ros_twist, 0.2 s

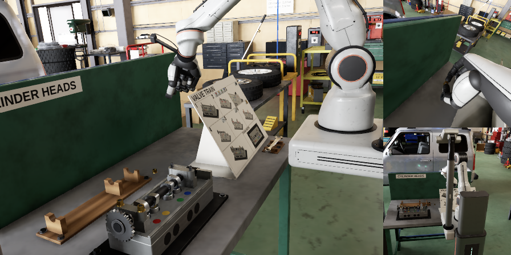R 662 16 216, 34 14 -93, 31 -95 -3, 0, tips 25 50 154, 26 80 156, 10 63 92, -14 60 82, -31 58 75. Base. Camera -13 1051 476, 47 -83 -29, -88 -48 -6

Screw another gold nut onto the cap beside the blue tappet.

twist: {linear: {x: -0.117, y: 0.219, z: 0.117}, angular: {x: -0.01, y: 0.00, z: 0.20}}
gripper: {position: 0.000}
thumb: {thumb_x: 0.000, thumb_y: 0.000, thumb_z: 0.000}
index: {index_x: 0.000, index_y: 0.000, index_z: 0.000}
middle: {middle_x: 0.000, middle_y: 0.000, middle_z: 0.000}
ring: {ring_x: 0.000, ring_y: 0.000, ring_z: 0.000}
little: {little_x: 0.000, little_y: 0.000, little_z: 0.000}
cmd_vel: {linear: {x: 0.000, y: 0.000}, angular: {z: 0.00}}
